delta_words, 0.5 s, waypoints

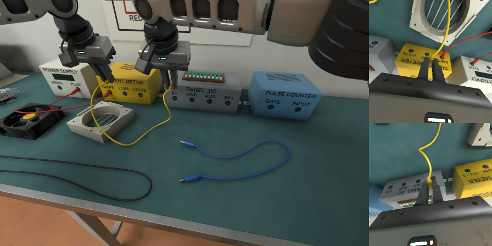R -38 199 423, 6 93 37, -98 0 18, 11. L -234 197 460, 7 93 36, -98 0 18, 11. Base. Head 6 39. Camera 318, 0 63 78, 100 0 0

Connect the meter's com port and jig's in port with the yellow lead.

R down 11 away 1 tipaway 0 close 11 L right 4 down 21 away 3 close 11 B500500500
